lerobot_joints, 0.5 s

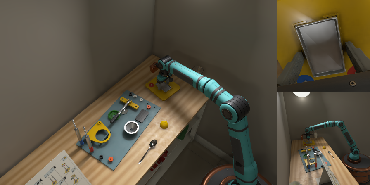R joints -7 25 78 0 78 -5, 888 104 32, -2 0 -100, -20 98 0, 79. Base. Camera -30 823 1347, 56 -31 -77, -49 -87 0
{"j1.pos": -7.2, "j2.pos": 24.7, "j3.pos": 78.5, "j4.pos": -0.1, "j5.pos": 77.6, "j6.pos": -4.6, "grip.pos": 72, "forward.pos": 0.0, "left.pos": 0.0, "turn_left.pos": 0.0}

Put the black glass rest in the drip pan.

{"j1.pos": -7.2, "j2.pos": 24.3, "j3.pos": 76.7, "j4.pos": -0.1, "j5.pos": 79.8, "j6.pos": -5.5, "grip.pos": 67, "forward.pos": 0.0, "left.pos": 0.0, "turn_left.pos": 0.0}
